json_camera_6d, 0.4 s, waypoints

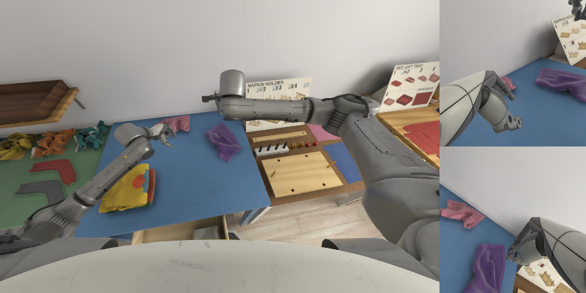R 2 -159 674, -1 56 83, -16 -82 55, 0, tips 18 45 135, 18 57 136, 6 47 76, -11 43 68. L -237 -31 746, 34 50 80, -4 85 -52, 25, tips 14 -21 134, 17 -78 135, 7 -47 80, -11 -44 71. Base. Head 0 54. Camera 1500, 0 -58 -81
{"right": {"position": [0.002, -0.159, 0.674], "rotation": [-0.986, 0.133, -0.097, -0.164, -0.821, 0.547], "gripper": 0.000, "thumb": [0.018, 0.045, 0.135], "index": [0.018, 0.057, 0.136], "middle": [0.006, 0.047, 0.076], "ring": [-0.011, 0.043, 0.068]}, "left": {"position": [-0.237, -0.031, 0.746], "rotation": [0.938, -0.148, -0.313, -0.038, 0.854, -0.518], "gripper": 0.025, "thumb": [0.014, -0.021, 0.134], "index": [0.017, -0.078, 0.135], "middle": [0.007, -0.047, 0.080], "ring": [-0.011, -0.044, 0.071]}, "base": [0.000, 0.000, 0.000], "head": [0.001, 0.943]}

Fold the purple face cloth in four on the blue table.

{"right": {"position": [0.002, -0.159, 0.674], "rotation": [-0.986, 0.132, -0.097, -0.164, -0.821, 0.547], "gripper": 0.000, "thumb": [0.019, 0.049, 0.133], "index": [0.019, 0.053, 0.135], "middle": [0.006, 0.047, 0.073], "ring": [-0.011, 0.045, 0.064]}, "left": {"position": [-0.237, -0.031, 0.747], "rotation": [0.938, -0.148, -0.313, -0.038, 0.854, -0.518], "gripper": 0.027, "thumb": [0.014, -0.021, 0.134], "index": [0.016, -0.081, 0.136], "middle": [0.007, -0.047, 0.081], "ring": [-0.011, -0.044, 0.071]}, "base": [0.000, 0.000, 0.000], "head": [0.000, 0.943]}
